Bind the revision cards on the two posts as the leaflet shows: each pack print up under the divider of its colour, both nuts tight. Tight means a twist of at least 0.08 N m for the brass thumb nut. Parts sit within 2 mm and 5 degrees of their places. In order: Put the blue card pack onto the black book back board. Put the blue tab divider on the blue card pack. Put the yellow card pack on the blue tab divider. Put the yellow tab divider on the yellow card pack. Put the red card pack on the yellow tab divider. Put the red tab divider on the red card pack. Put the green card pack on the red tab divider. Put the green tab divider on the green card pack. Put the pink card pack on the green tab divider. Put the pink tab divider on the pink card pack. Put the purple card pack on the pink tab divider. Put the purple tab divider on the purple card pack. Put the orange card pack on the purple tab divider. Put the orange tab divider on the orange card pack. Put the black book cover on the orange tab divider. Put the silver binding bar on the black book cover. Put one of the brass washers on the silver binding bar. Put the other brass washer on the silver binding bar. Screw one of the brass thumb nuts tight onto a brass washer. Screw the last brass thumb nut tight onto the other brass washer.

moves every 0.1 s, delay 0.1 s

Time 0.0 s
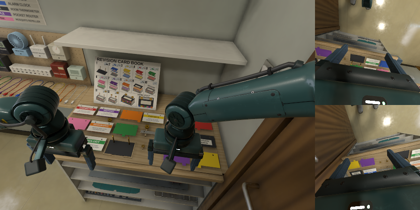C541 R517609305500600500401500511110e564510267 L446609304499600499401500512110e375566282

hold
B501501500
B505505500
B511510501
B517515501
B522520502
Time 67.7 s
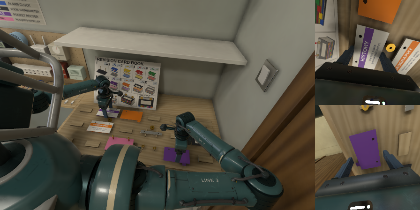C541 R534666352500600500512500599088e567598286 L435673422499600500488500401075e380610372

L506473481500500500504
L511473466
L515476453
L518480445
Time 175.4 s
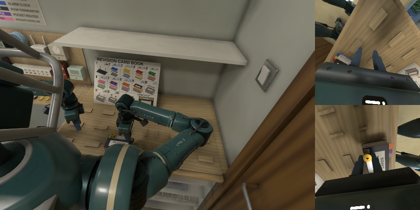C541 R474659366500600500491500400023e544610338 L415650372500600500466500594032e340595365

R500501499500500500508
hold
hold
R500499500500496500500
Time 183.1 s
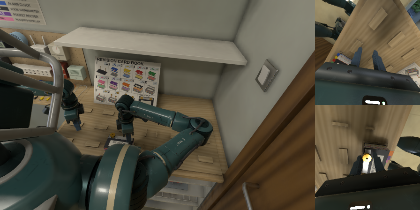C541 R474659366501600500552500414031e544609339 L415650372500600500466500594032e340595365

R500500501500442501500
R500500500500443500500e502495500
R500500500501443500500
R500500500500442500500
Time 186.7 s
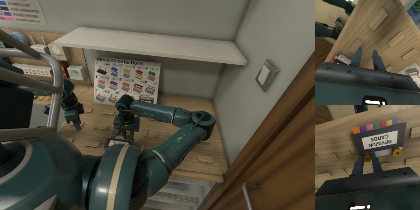C541 R474659366500600500408500540024e545603339 L415650372500600500466500594032e340595365

R500500500500557500500
R500500500500558500500e500500500
R500500500500558500500
R500500499500557500500
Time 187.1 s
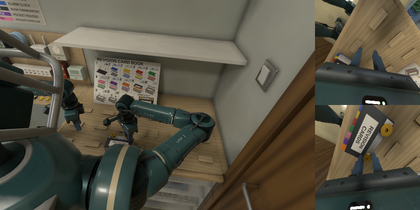C541 R474659366500600500459500591024e545603339 L415650372500600500466500594032e340595365

R500500499500557500500
R500500499500557500500
R500500499500557500500
R500500499500557500500e500501500
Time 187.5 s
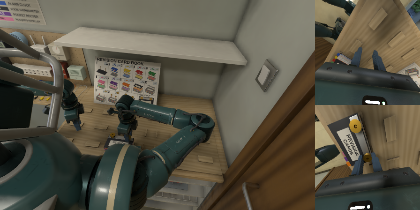C541 R474659366500600501540499592024e545605339 L415650373500600500466500594032e340595365

R500500499500557500500
R500500499499557500500
R500500499499557500500
R500500499500558500500
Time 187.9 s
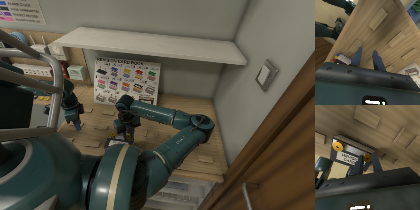C541 R474660366500600500595500532024e544607339 L415650373500600500466500594032e340595365

R500500499500558500500
R500500500500557500500e500501500
R500500501500558500500
R500499500500558500500
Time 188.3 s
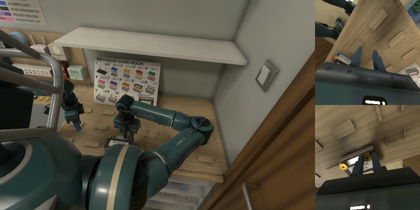C541 R474660366500600500587500451024e544608338 L415650372500600500466500594032e340595365

R501499500500558500500
R500500500500557500500
R501500500500558500500
R500500499500545500500
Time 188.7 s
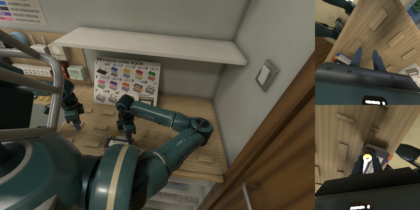C541 R474659366500600501522501402024e544610338 L415650372500600500466500594032e340595365

R500500499499522500500
R500500499499507500500
hold
hold
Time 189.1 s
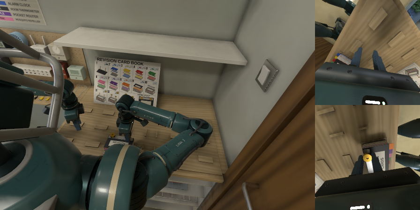C541 R474659366500600500491500400024e544611338 L415650373500600500466500594032e340595365

R500500499500500500510
R500500499500500500508
hold
hold
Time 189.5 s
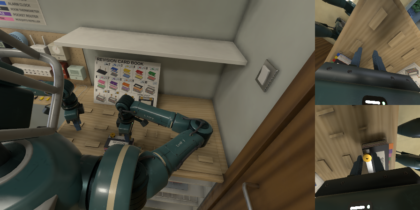C541 R474659366500600500491500400032e544611338 L415650372500600500466500594032e340595365

R500495500500499500540
R500485500500499500540e501488502
R504474497500500500540e503483500
R511464491500500500540
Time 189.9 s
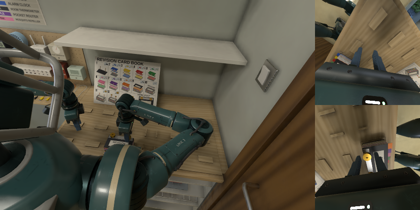C541 R475655366500600500492500400047e545607338 L415650373500600500466500594032e340595365

R520462484500500500538
R529468479
R533476476
R533479475
